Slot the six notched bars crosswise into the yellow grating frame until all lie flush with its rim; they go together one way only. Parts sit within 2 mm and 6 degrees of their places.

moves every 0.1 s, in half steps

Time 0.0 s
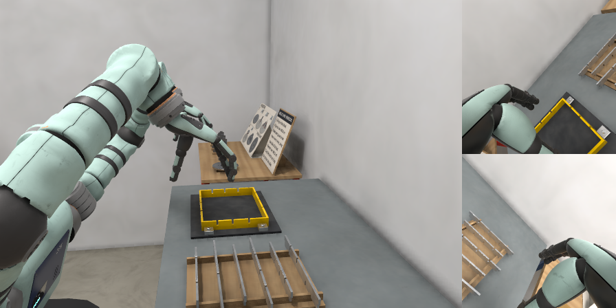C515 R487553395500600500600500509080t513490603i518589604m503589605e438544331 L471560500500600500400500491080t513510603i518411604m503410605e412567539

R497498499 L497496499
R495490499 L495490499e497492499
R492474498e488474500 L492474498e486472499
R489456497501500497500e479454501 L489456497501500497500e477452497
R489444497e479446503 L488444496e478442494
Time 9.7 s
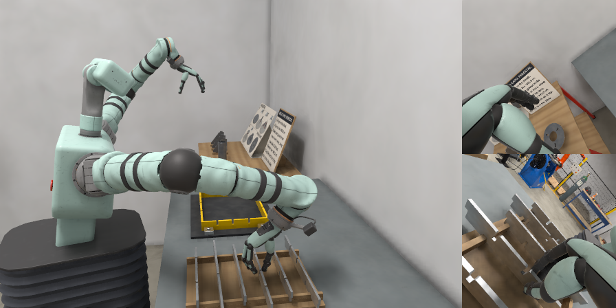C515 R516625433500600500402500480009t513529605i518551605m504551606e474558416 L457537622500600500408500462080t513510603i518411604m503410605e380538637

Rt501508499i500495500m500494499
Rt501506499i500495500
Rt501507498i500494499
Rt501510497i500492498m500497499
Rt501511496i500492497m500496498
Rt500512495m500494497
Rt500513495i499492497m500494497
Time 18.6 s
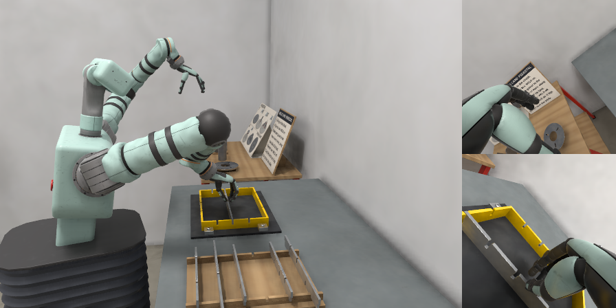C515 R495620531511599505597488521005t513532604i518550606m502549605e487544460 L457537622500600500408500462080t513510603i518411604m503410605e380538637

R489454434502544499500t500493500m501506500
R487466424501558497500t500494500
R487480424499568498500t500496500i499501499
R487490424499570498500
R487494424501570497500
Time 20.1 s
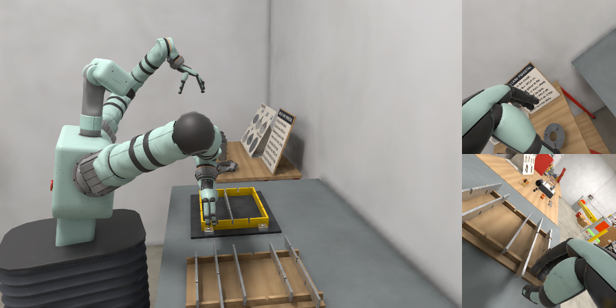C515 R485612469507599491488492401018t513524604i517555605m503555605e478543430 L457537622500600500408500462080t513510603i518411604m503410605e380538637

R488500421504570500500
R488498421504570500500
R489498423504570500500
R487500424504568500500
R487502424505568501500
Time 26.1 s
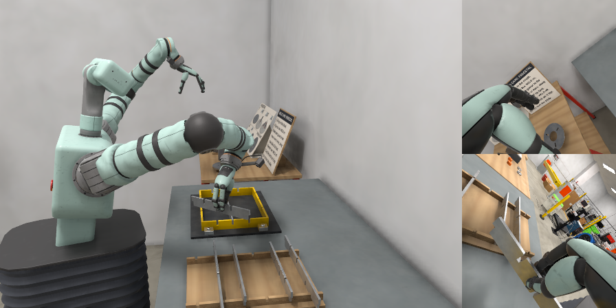C515 R493606485490599494460490409000t513535604i518548606m503546606e483543441 L457537622500600500408500462080t513510603i518411604m503410605e380538637

R527498619506436510500
R527500616506436510500
R526506610507440508500
R524512600509446507500
R519520575508462505500
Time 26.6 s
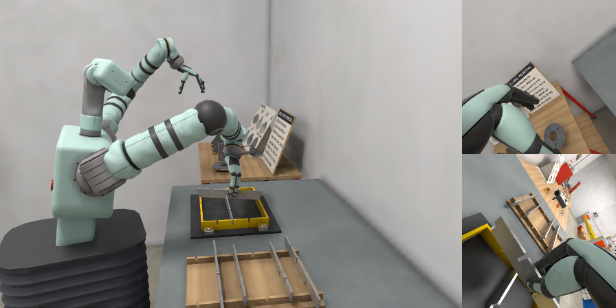C515 R500609515484598491514493401000t513535604i518548606m503546606e485541474 L457537622500600500408500462080t513510603i518411604m503410605e380538637

R513524548504480502500
R506520522503492501500
R503514505
R501506497
hold
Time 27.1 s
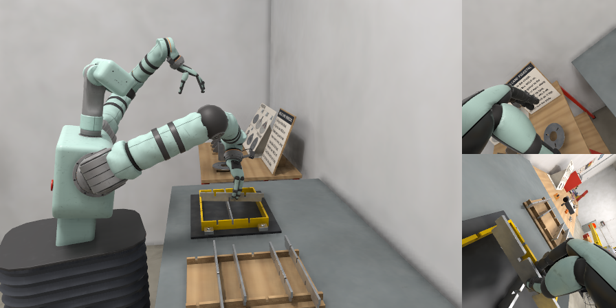C515 R501614520484598491519495402000t513535604i518548606m503546606e485545481 L457537622500600500408500462080t513510603i518411604m503410605e380538637

hold
hold
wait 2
R500496496
R500496493
hold
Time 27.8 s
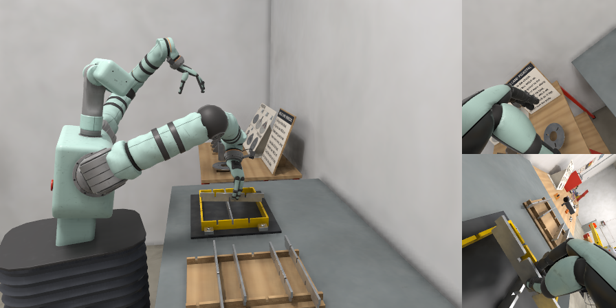C515 R502614519484598492519495402000t513535604i518548606m503546606e485545480 L457537622500600500408500462080t513510603i518411604m503410605e380538637

hold
hold
R499498498499498498500
R499504498499496498500
R496506498499496498500
R496506498499494498500
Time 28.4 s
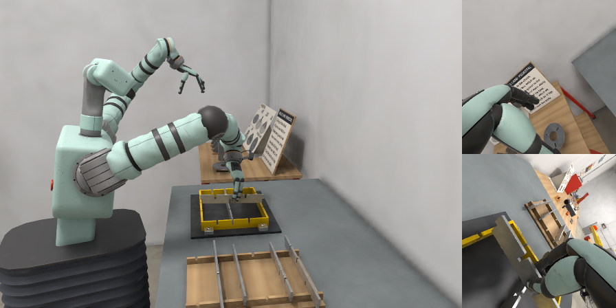C515 R502615520486599490522494403000t513535604i518548606m503546606e485545481 L457537622500600500408500462080t513510603i518411604m503410605e380538637

R496508498496494498500
R496508498496494498500
R499506498498494497500
R499506498498494497500
R498508497499496498500
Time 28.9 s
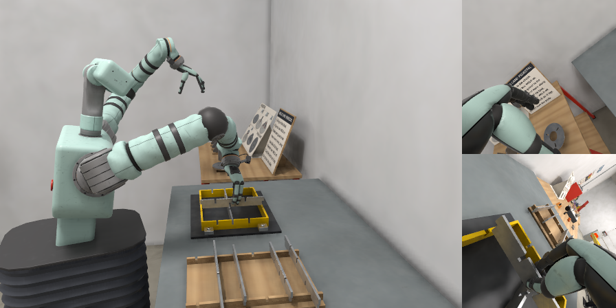C515 R502619520489598487528490404000t513535604i518548606m503546606e485546483 L457537622500600500408500462080t513510603i518411604m503410605e380538637

R498508497500498500500
R498506497500498500500
R499504498
R499504498
R498506497
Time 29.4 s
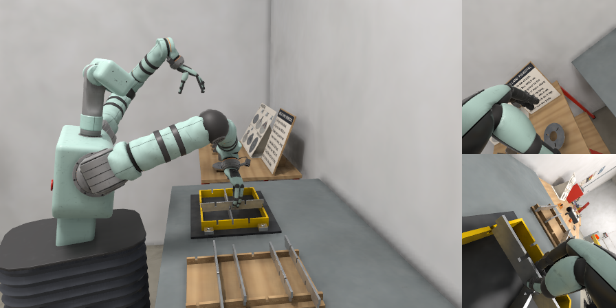C515 R502621520489598486528490405000t513535604i518548606m503546606e486548483 L457537622500600500408500462080t513510603i518411604m503410605e380538637

R498506497
R498506497
R499506498
R499506498
R498506497
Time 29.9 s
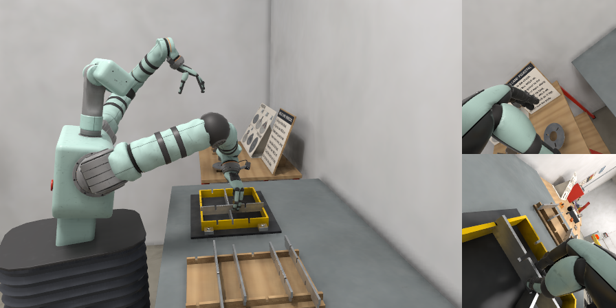C515 R502624520489598486528490405000t513535604i518548606m503546606e486550483 L457537622500600500408500462080t513510603i518411604m503410605e380538637

R498504497
R499506498
R499506498
R498506497
R498504497
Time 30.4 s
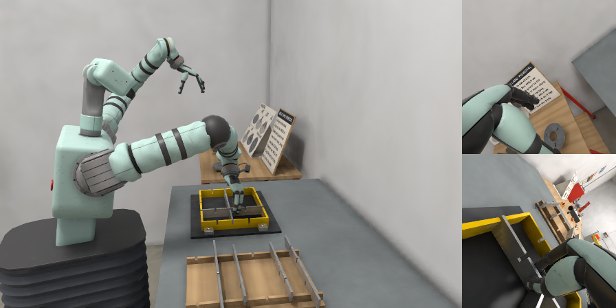C515 R502627520489598486529490405000t513535604i518548606m503546606e487552484 L457537622500600500408500462080t513510603i518411604m503410605e380538637

R499504498
R499502498
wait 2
R498498497t499501499i500495498m500500499
Rt500501500i500499500m500499500
R498488497t500499500i500501500m500501500
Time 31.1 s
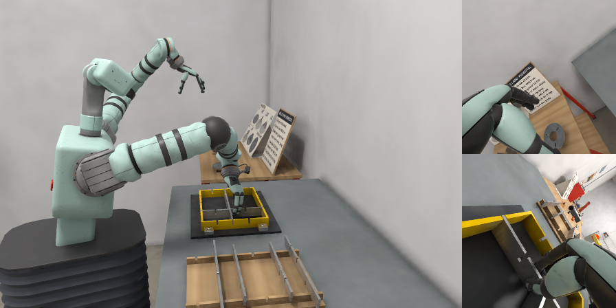C515 R502628520489598486529490405002t513533605i518549606m503547606e487553484 L457537622500600500408500462080t513510603i518411604m503410605e380538637

R498476497i500502500m500501500e500496500
R501458495t500499500i500502500m500502500
R506442483500494500500t500498500i500503500m500503500
R520440448501476502500t500493500i500506500m500507500
R538448412504458502500t500492500i500505499m500507499
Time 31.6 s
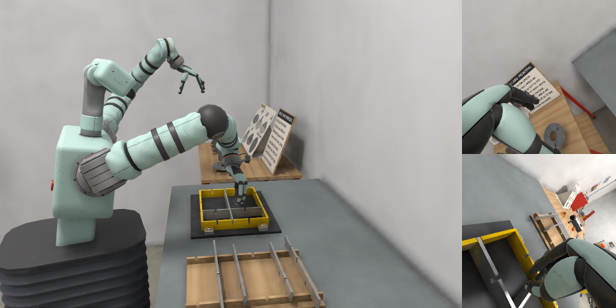C515 R505615512490599486541491409011t513529605i518554606m503552606e486544477 L457537623500600500408500462080t513510603i518411604m503410605e380538637

R551464386507444503500m500505499
R555482374507436503500
R557492373507434503500i499500500
R555496374507434503500i500499500
R553498375508434502500
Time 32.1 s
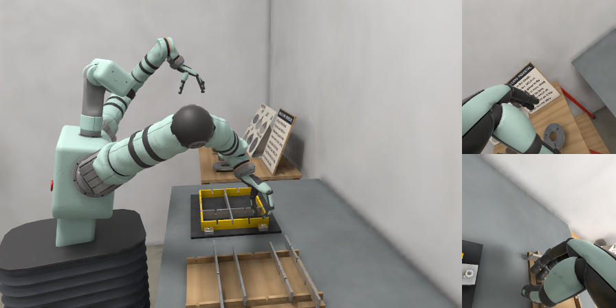C515 R521612478494599489586499450018t513524605i518555605m503555605e478539435 L457537622500600500408500462080t513510603i518411604m503410605e380538637

R553498375510434501500t499500500
R555498374511436498500
R555502374511436498500
R551508383511442498500
R546514398512450497500
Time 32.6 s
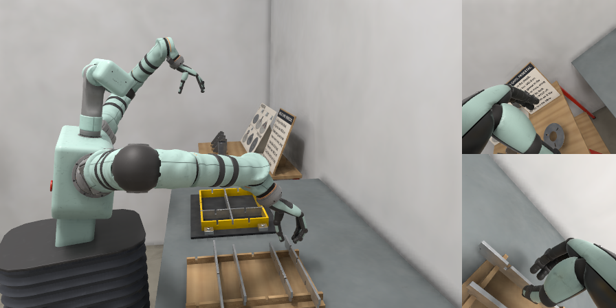C515 R536614445498600497600502508018t512524605i518555605m503555605e456551402 L457537622500600500408500462080t513510603i518411604m503410605e380538637

R535520426507468496500
R522524452504484495500
R510522478
R501512495
R499504498
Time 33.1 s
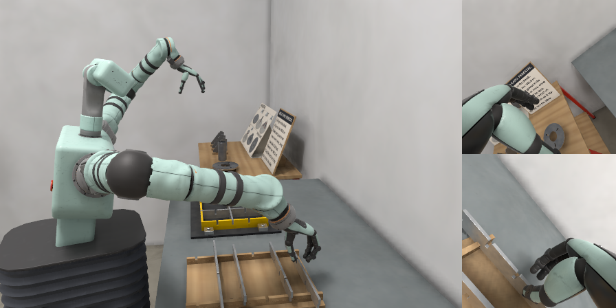C515 R541620436500600500598499519018t512524605i518555605m503555605e454554400 L457537622500600500408500462080t513510603i518411604m503410605e381538637

R497498499500500500500
hold
R498496501
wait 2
R497496502
R498496504
R498496504
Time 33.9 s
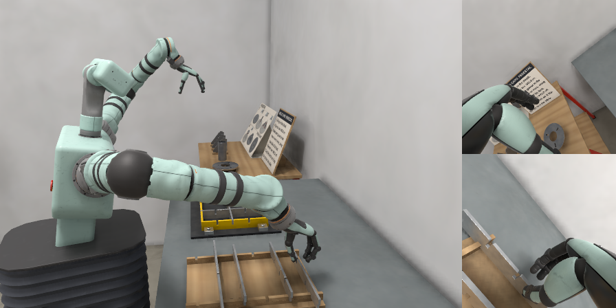C515 R541620436500600500598500520018t512524605i518555605m503555605e454554400 L457537622500600500408500462080t513510603i518411604m503410605e381538637

hold
hold
R496506500
R495518499
R495522499
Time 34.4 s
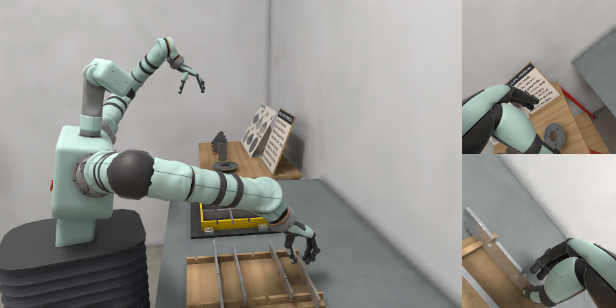C515 R540622436500600500598500520018t512524605i518555605m503555605e455554400 L457537622500600500408500462080t513510603i518411604m503410605e380538637

R497520499
R497512499
hold
hold
hold
R498496501t501510499i500495500m500495501
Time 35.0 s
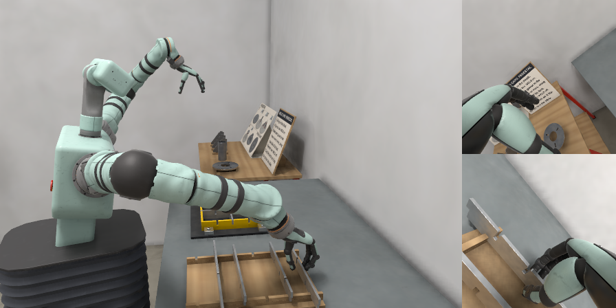C515 R540626436500600500598500520018t512524605i518555605m503555605e455554401 L457537622500600500408500462080t513510603i518411604m503410605e380538637

hold
Rt501510499i500495500m500495501
Ri500494499m500494499
Rt501506499i500494499m500495499
Rt501508498i499494499
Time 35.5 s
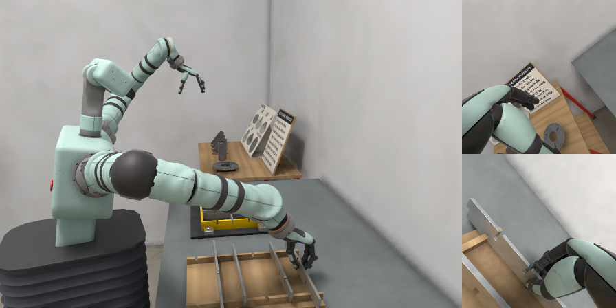C515 R540626436500600500598500520002t513533604i518548605m503548606e456554401 L457537622500600500408500462080t513510603i518411604m503410605e381538637

Rt501510497i499494498m500497499
Rt500512496i499492498m500495499
Rt500513495m501493498
Rm501492497
Rm501491495
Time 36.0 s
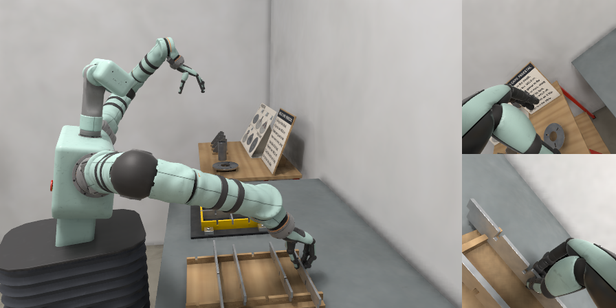C515 R540626436500600500598500520000t513535604i518548606m504547606e456554401 L457537622500600500408500462080t513510603i518411604m503410605e381538637

hold
hold
R496492500
R496484500
R497472499
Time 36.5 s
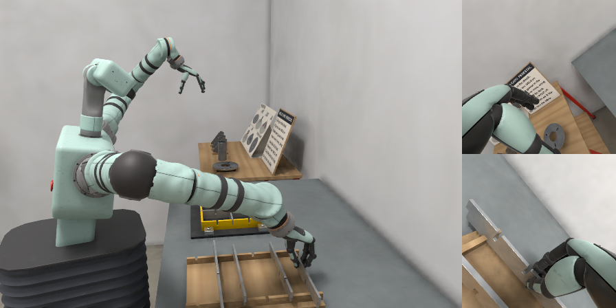C515 R540624436500600500598500520000t513534604i518547606m504546606e455554400 L457537622500600500408500462080t513510603i518411604m503410605e381538637

R497462502
R495452508
R491444517
R484442544
R476446573
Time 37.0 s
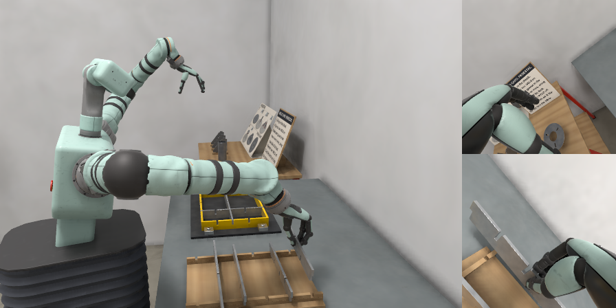C515 R538611443500600500598499519000t513534604i518548606m504546606e453553399 L457537622500600500408500462080t513510603i518411604m503410605e380538637

R468462594
R463476606
R462486609501500497500e539476535
R462492609
R462494609501500497500
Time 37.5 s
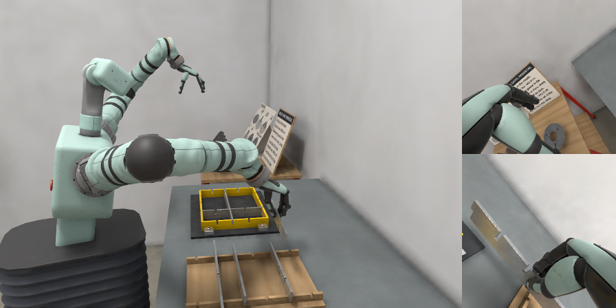C515 R528607473502600500598498519000t513534604i518548606m504546606e461548406 L457537622500600500408500462080t513510603i518411604m503410605e380538637

R461496610
R462496609502500499500
R462496609e552472579
R461494607501500497500
R461494607
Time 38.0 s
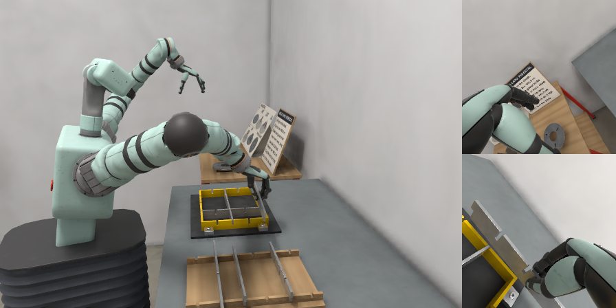C515 R519607503504600500598496518000t513534604i518548606m504546606e475541426 L457537622500600500408500462080t513510603i518411604m503410605e380538637

R461498607501498497500
R463500606
R465504598502500499500
R469510584503500498500
R476516561
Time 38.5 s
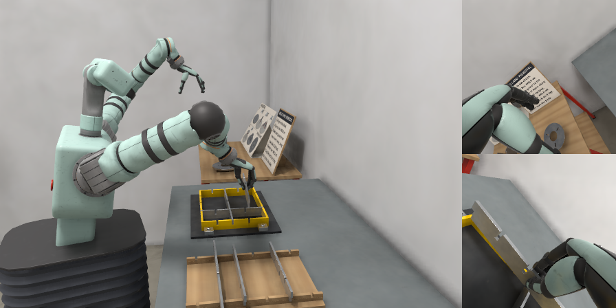C515 R510610530506600501598494519000t514534604i518548606m504546606e484539454 L457537622500600500408500462080t513510603i518411604m503410605e380538637

R485520537
R491516517
R497510502
R499502498
hold
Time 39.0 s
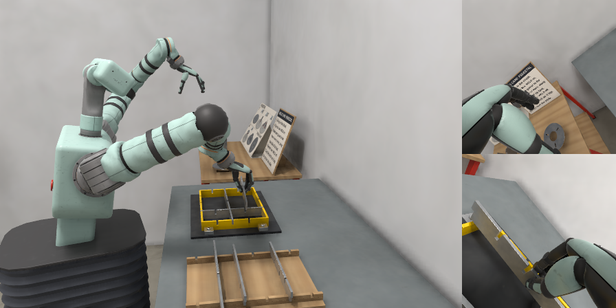C515 R508614534506600501598494519000t513534604i518548606m504546606e486541460 L457537622500600500408500462080t513510603i518411604m503410605e380538637

hold
R498496497
hold
R498498497
R498502497502498499500
R497504495502496499500
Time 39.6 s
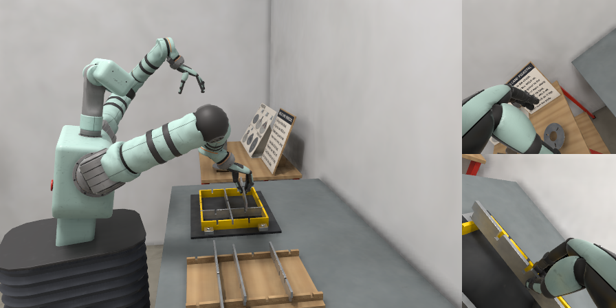C515 R508615534506600502598493520000t514534604i518548606m504546606e486542460 L457537622500600500408500462080t513510603i518411604m503410605e380538637

R497506495502494499500
R496506493501494497500
R496506493502494496500
R497506495503494498500
R497506495502496499500
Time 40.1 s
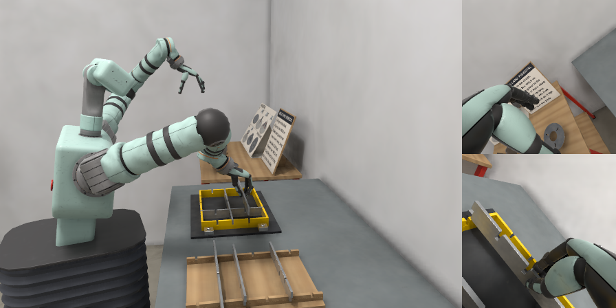C515 R508618533508600504596491525000t513534604i518548606m504546606e487544458 L457537622500600500408500462080t513510603i518411604m503410605e380538637

R498506497
R499506498
R497504499
R497504499
R498504497
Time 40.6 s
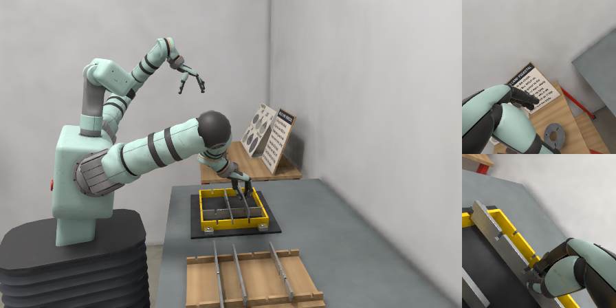C515 R508621533508600504596491526000t513534604i518548606m504546605e487545458 L457537622500600500408500462080t513510603i518411604m503410605e380538637

R498504497
R499506498
R499506498
R498506497
R498504497
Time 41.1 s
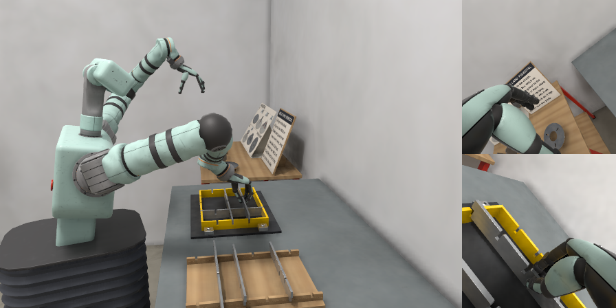C515 R508624533508600504596491526000t514534604i518548606m504546605e488547459 L457537622500600500408500462080t513510603i518411604m503410605e380538637

R498504497
R499506498
R499506498
R498506497
R498506497
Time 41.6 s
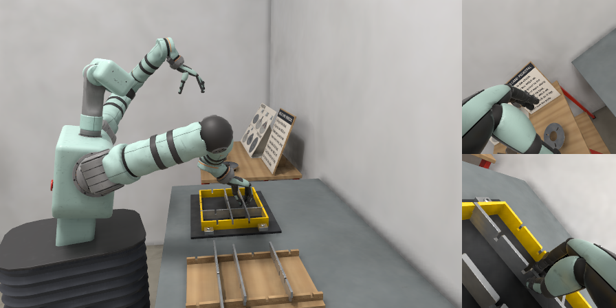C515 R508627533508600504596491526000t514534604i518548606m504546605e489549459 L457537622500600500408500462080t513510603i518411604m503410605e380538637

R498506497
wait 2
R499498498
hold
Rt499502499i500494498m499500500
Rt499501500i500498499
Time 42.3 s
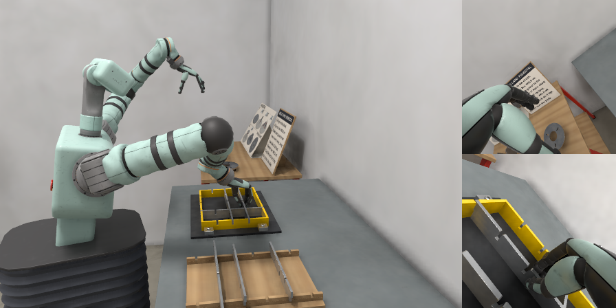C515 R508627533508600504596491526001t513533605i518547606m504546606e489549460 L457537622500600500408500462080t513510603i518411604m503410605e380538637

Rt500500499i500501500m501500500
R498492497t500500499i500502500m501501500
R498482497t500499500i500502500m501502500
R498462497t500498500i500502500m500502500
R499446491t500495500i500505500m500505500
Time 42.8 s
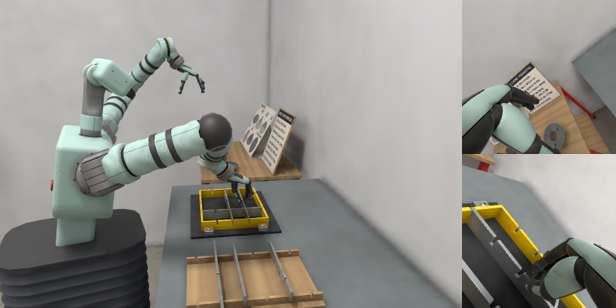C515 R508622533508600504596491526006t513531604i518550606m505549606e488547458 L457537622500600500408500462080t513510603i518411604m503410605e380538637

R508442458t500492500i500506500m499507500
R516446421499500503500i500504499
R522462392498502504500
R524480376498504504500
R525492371
